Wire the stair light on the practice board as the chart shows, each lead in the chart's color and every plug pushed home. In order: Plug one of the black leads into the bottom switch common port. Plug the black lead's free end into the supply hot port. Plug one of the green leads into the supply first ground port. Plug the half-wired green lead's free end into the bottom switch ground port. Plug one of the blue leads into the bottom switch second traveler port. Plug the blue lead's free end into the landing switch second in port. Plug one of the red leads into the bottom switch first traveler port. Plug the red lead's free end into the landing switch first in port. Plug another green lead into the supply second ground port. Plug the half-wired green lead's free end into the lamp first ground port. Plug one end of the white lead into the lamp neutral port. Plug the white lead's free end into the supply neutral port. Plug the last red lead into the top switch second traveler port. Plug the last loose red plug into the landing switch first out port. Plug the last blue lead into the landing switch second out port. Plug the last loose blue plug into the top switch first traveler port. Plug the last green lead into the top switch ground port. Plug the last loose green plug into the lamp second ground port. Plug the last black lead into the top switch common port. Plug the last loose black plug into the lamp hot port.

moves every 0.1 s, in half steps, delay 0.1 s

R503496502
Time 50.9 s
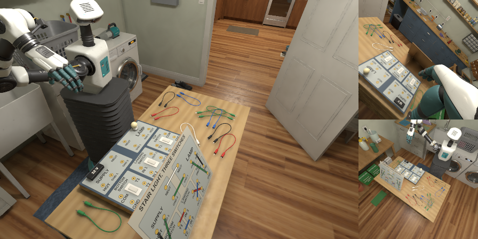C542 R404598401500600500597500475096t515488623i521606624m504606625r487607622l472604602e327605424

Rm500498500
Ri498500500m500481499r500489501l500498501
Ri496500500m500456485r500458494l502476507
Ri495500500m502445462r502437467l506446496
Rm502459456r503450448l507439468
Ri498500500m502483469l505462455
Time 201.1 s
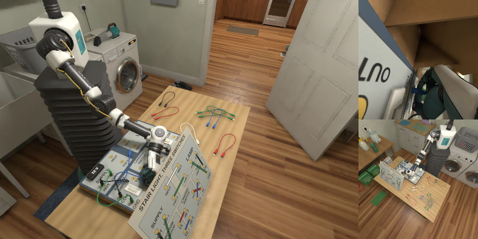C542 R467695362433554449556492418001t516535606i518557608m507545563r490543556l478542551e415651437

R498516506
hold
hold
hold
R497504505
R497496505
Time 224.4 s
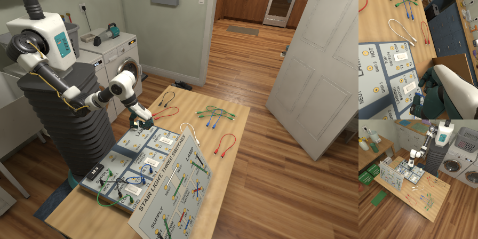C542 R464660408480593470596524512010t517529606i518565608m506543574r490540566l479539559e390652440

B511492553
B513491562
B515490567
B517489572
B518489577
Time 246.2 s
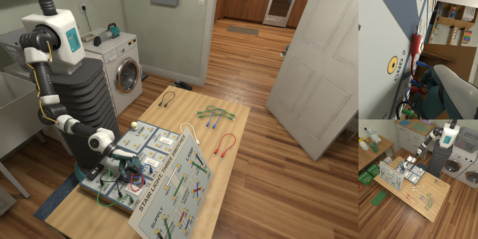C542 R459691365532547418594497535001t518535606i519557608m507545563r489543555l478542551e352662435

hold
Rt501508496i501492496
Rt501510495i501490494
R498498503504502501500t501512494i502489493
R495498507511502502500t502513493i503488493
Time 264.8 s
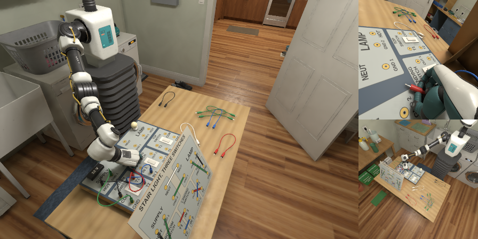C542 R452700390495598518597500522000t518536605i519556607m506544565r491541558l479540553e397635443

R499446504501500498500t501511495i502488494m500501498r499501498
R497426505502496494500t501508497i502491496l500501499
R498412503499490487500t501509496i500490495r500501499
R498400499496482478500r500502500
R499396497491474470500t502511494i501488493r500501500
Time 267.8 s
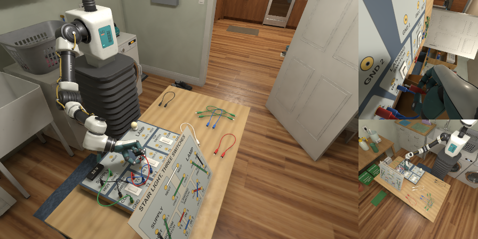C542 R467683380568547444564500577001t518535606i519556608m506545562r490544555l478542551e369652449

hold
R501514498503502495500
R503532495506502492500
R504532498
R502520501501500498500
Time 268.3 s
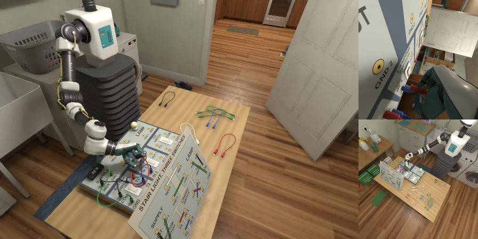C542 R467687379569547445564495577001t518535606i519556608m506545562r490544555l478542551e371652449

R501508503
hold
hold
hold
R499498504
Rt501509496i502492496
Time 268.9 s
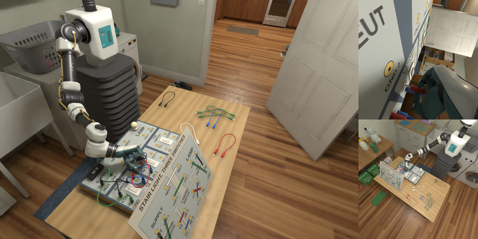C542 R467690379569547445564495577001t518535606i519556608m506545562r490544555l478542551e372652449

R499500504t501508496i502493496
R498502503i501493496
R498502503t501507497
R499500504
hold
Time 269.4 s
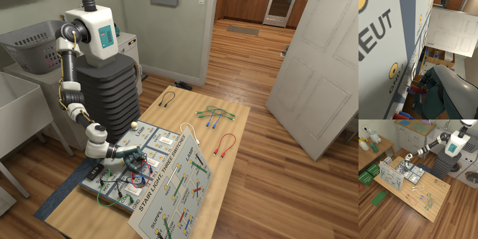C542 R467691379569547445564495577001t517535606i518557608m506545562r490544555l478542551e372652449

hold
R499498502
hold
Rt501508497
Rt501510496i502491495
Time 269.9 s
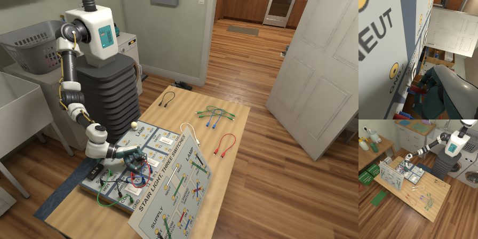C542 R467691379569547445564495577001t517535606i518557608m506545562r490544555l478542551e373652449

R497498505503500502500t501511495i502489494
R495498507505500506500t502512494i502488493
R493498507506500509500t503514493i503487492
R493500507508500510500i502486491
R492502504504500508500i498486491
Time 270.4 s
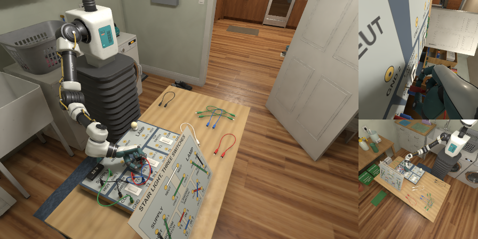C542 R467691380567552447564495576000t516536605i521557608m506545562r490544555l478542551e373652449

hold
Rt503512494i503487492
Rt503513493i502486491
hold
Rt503513494
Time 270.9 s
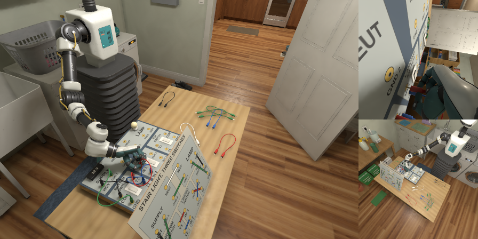C542 R466692380566554448564495576000t516536605i519557608m506545562r490544555l478542551e373652449

hold
Rt504514493i503484490r500499501
R496504502t504518490i503481487
R496508502t504519489i504480486
R496512502
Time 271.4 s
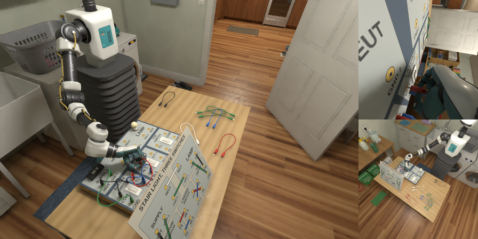C542 R466692380566554448564495576000t516537605i519557608m506545562r490543556l478542551e373652449

R494516501
R494516501
R494520501
R493522500
R493526500
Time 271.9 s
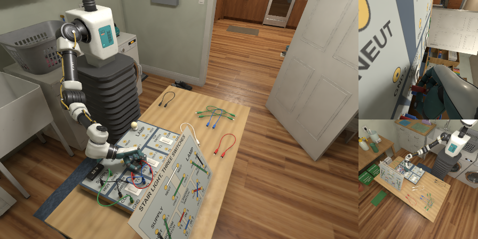C542 R466694380566554448564495576000t515538604i519556608m506545562r490543556l478542551e375652449

hold
R493518503501500503500
hold
R494516505
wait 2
R494506505
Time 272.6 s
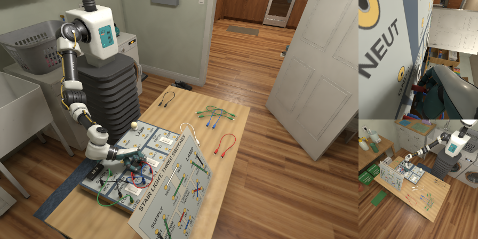C542 R466695379566554448565495576000t515539603i519556608m506546561r490543556l478542551e376651448

R494498505
R494494505
R494492505
hold
hold
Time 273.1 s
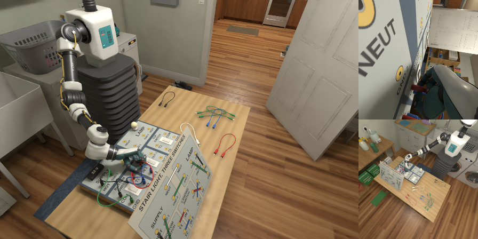C542 R466695379566555448565495576000t516539604i518556609m506545562r490543556l478542551e375652449

Rt504514492i504482487m500500502l500500501
Rt503505498i502492493r500499502l501498502
Rt502495502i500504498m500499507r500498507l501498505
Rt501490504i499508499m500499507r500498509l501498507
Rt501490504i499507499m500499507r500499508l500499506
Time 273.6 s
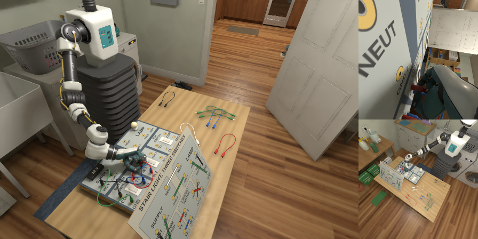C542 R466695380566555448565495576001t517537605i518560609m506544565r490541560l479540554e374652449

Rt500494501i499505499m500501509r500500506
Ri500502499m500501510
Rt500500499i500499500m500501507r499500502l500500501
Rm500501507r499500500
Rr500500499
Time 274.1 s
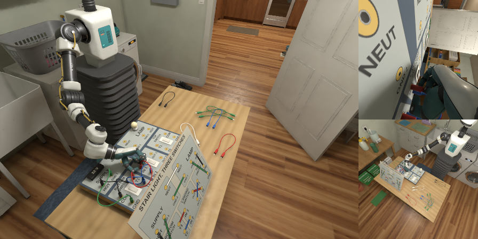C542 R465694380566554448565495576011t518529607i517566608m506543575r490540568l478539559e373652449

Rr500500498
hold
R501496506m499502503r500500499
R493490510i500499500
R484476516m499501502
